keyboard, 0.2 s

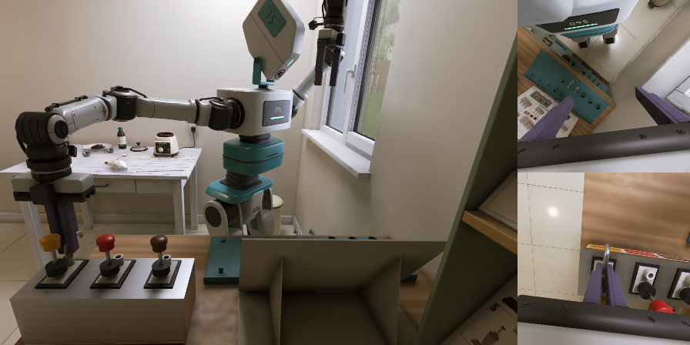R -399 365 494, 0 100 0, 100 0 5, 8. L 246 -7 1023, 0 100 0, 59 0 81, 128. Base. Camera 539, 2 33 94, 100 -5 0

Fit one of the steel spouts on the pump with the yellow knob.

R> z21
